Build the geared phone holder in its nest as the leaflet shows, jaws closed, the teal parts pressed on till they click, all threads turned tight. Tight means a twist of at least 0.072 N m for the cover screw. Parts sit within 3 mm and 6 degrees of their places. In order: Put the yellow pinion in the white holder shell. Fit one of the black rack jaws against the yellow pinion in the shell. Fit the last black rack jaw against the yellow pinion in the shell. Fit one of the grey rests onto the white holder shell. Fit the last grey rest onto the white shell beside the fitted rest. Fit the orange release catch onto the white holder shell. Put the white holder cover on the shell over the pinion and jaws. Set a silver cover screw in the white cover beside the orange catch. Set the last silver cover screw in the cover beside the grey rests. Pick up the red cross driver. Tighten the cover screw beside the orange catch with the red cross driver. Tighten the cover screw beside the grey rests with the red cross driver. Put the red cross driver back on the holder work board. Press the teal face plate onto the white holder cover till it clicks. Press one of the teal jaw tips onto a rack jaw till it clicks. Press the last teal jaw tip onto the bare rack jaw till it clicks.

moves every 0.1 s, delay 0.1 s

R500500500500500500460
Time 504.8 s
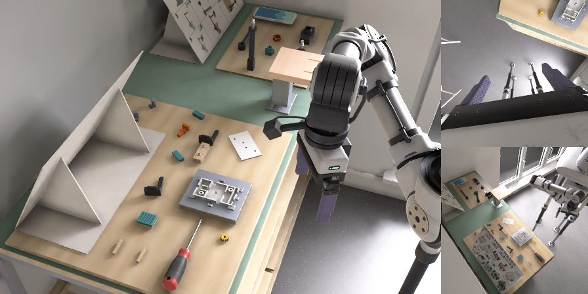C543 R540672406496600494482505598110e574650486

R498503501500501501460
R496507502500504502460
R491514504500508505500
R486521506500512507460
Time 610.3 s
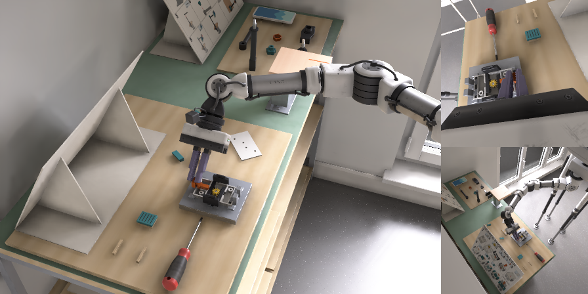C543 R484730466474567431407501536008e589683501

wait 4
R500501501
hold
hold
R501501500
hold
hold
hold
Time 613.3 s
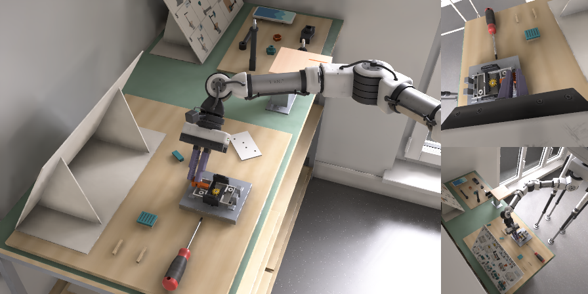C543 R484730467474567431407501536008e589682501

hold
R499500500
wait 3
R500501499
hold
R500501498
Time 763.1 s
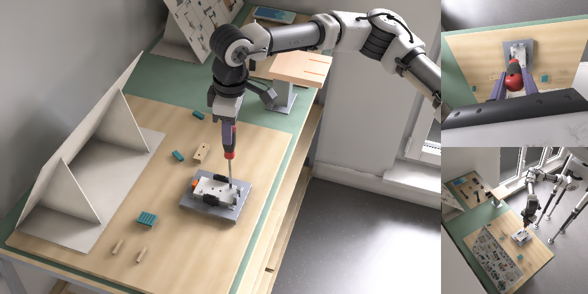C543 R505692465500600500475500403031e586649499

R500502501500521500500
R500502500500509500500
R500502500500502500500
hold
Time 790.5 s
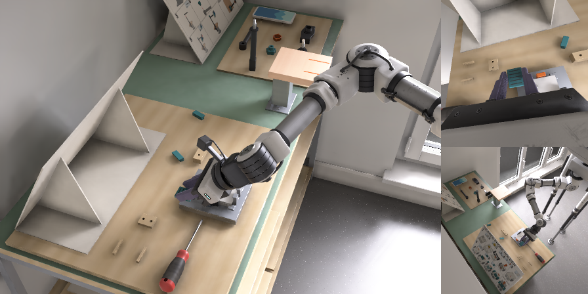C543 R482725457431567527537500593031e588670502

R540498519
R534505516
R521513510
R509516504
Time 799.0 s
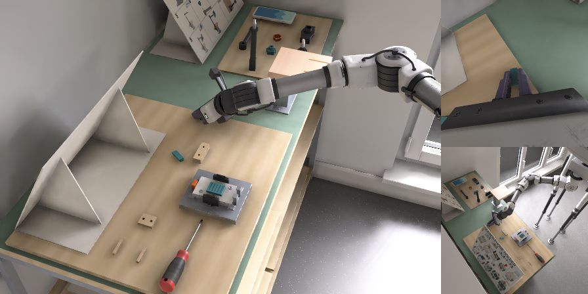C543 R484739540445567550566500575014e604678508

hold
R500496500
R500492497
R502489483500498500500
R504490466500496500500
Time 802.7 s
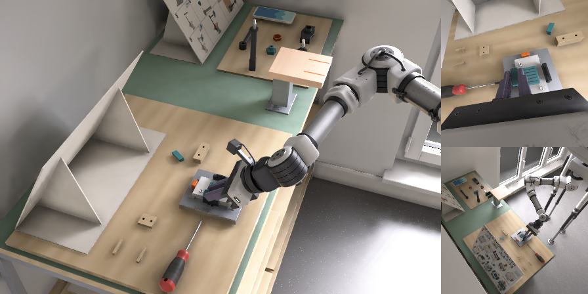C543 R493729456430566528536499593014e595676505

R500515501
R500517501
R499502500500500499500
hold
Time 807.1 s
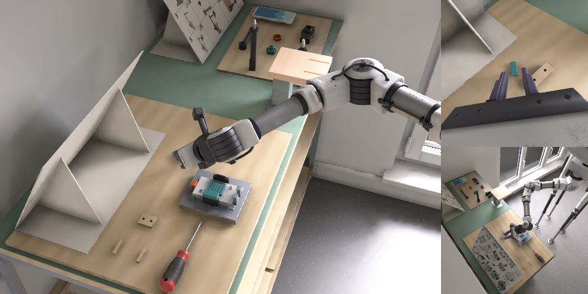C543 R476733494456568558579499561030e583679498

R494507506500502501500
R491511509500502500500
R490512510500502500500
R492511510
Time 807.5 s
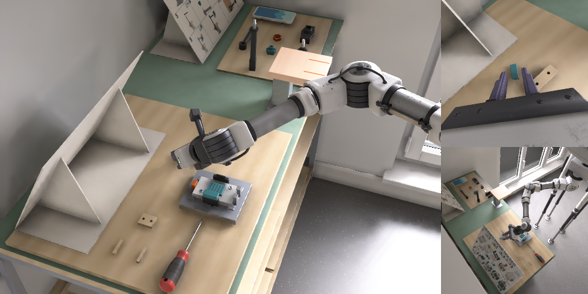C543 R473737497457568559581500559030e580681496

R495508507
R497504504
hold
hold
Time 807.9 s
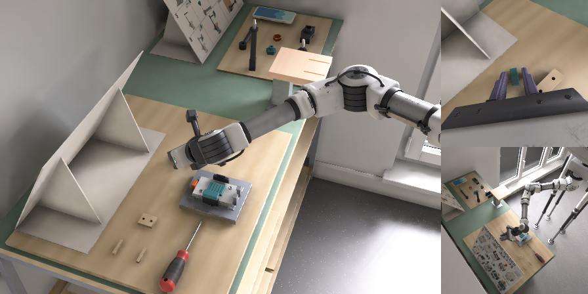C543 R472739499457568560581500558030e580682495

hold
R500500500500500500470
hold
hold
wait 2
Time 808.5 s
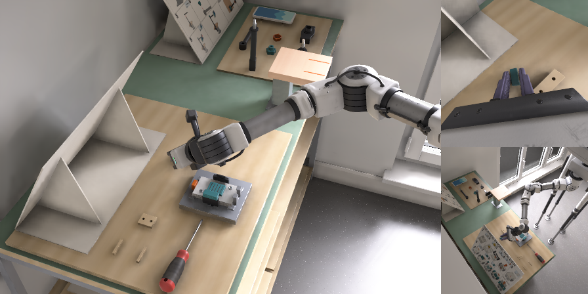C543 R472739499457568560581500558015e580682495

hold
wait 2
R500495500
R502490498500499500500
R510487490500494500500
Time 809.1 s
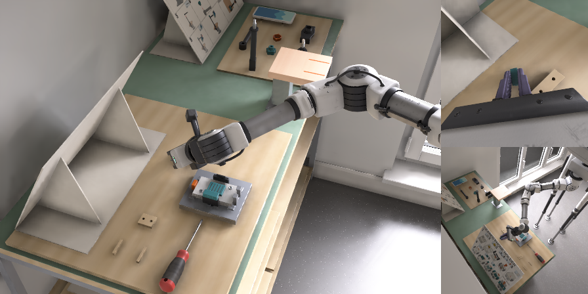C543 R472737499457568559581500559014e580682496

R520487480500489500500
R528485472500484500500
R532483468500481500500
R534483466500479500500e537486520
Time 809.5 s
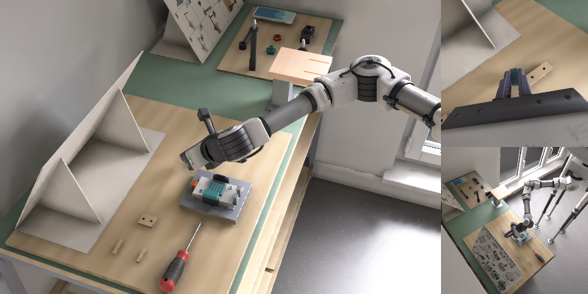C543 R480732490447568552570500571014e587679501

R535484465500479500500e537485518
R535485465500479500500e535484515
R533489467500480499500
R525497475500484499500
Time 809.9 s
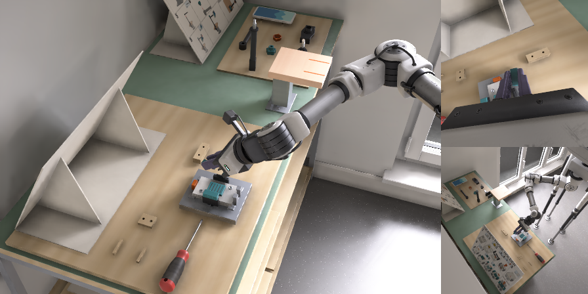C543 R494725477435567535547500588014e602674508

R515504484500489500500
R506506493
hold
hold
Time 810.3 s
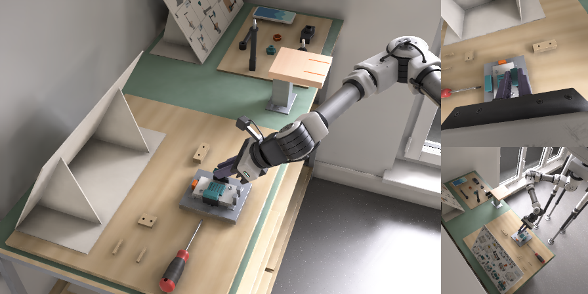C543 R499726471431567526536500593014e609673511

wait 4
R500501500
R500502499500501499500
R500504499
R500505500
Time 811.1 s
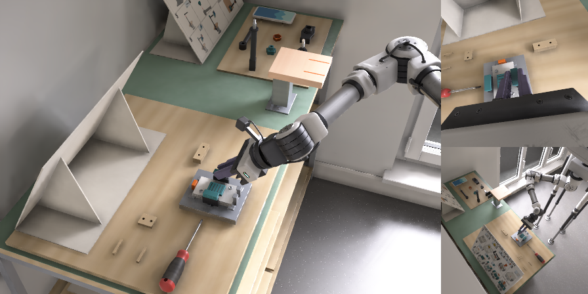C543 R499727471432568527536500593014e609673510

R500506501
R500507500
R500508500
R500509500
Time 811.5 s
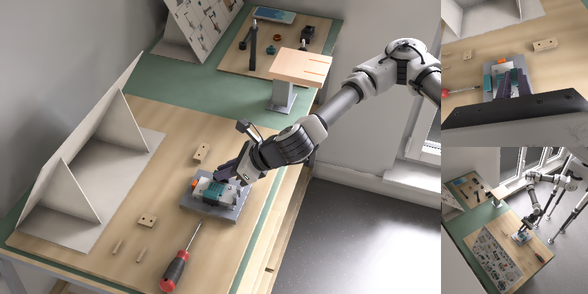C543 R499728471431567527536500593014e609674510

R500510500
R500512500
R500512500
R500513500
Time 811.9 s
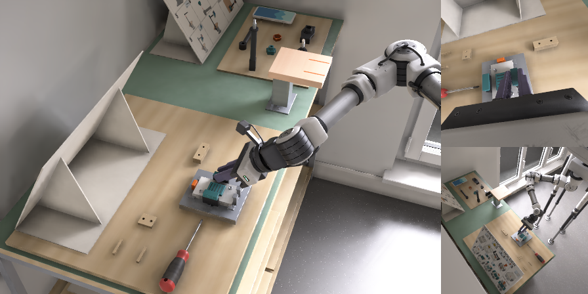C543 R499729471431567527536500593014e609676510

R500516501
R499502500500500500500
R499502500499500499500
hold
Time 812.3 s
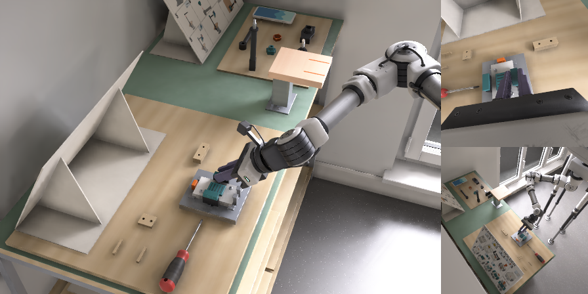C543 R499729471430566527536500593014e609676510

hold
hold
hold
R500501500
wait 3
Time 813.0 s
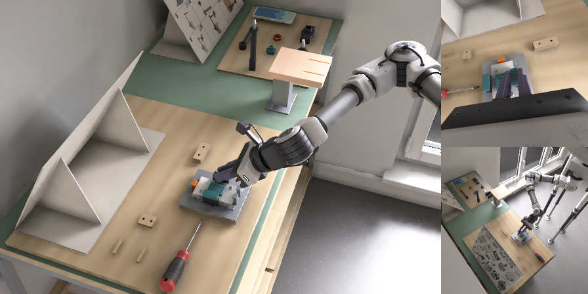C543 R499729471431567527536500593014e609676510

hold
R500500500
hold
hold
hold
R500500500500500500510
R500500500500500500508
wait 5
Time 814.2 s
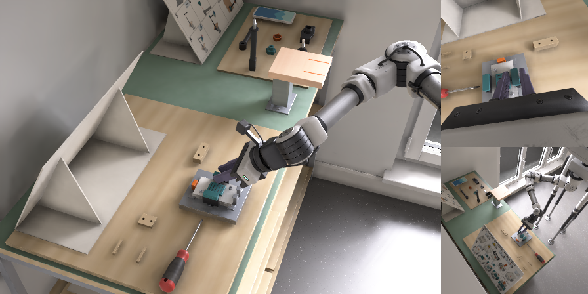C543 R499729471431567527536500593022e609676510

hold
R500495500500500499500
R501488500
R506477498
R513469495500500500528
R517461493500500500500
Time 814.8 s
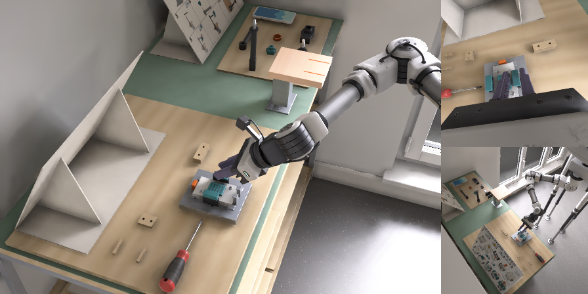C543 R500722470431568527536500593022e611671511

R517460493
R514467495e508475501
R510477496e505481500
R505488498
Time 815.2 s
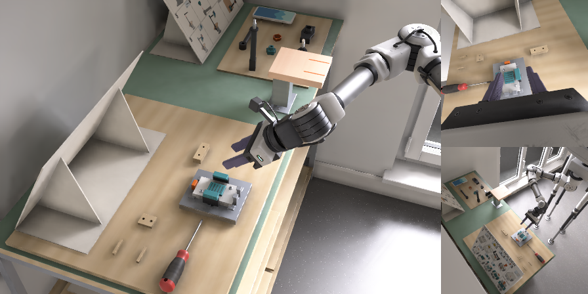C543 R507708468431568527537500593050e614662512

R502496499
hold
hold
hold
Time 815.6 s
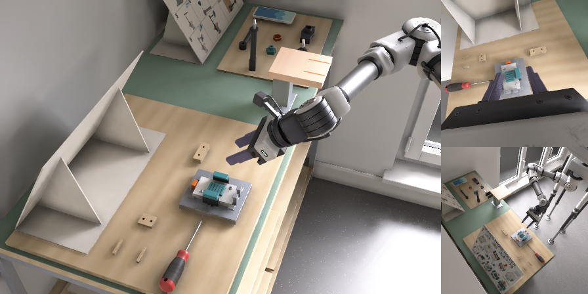C543 R508706467432568527536500593050e614662512

hold
hold
hold
hold
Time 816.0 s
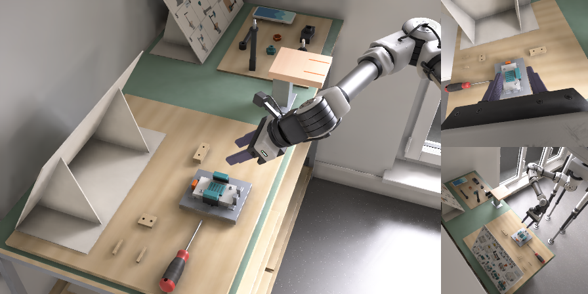C543 R508706467432568527536500593050e614662512

hold
hold
hold
hold
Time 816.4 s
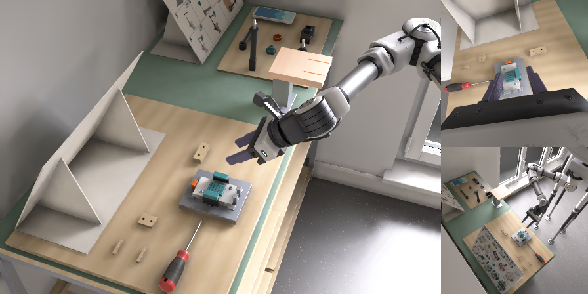C543 R507706467431568527536500593050e614662512

done
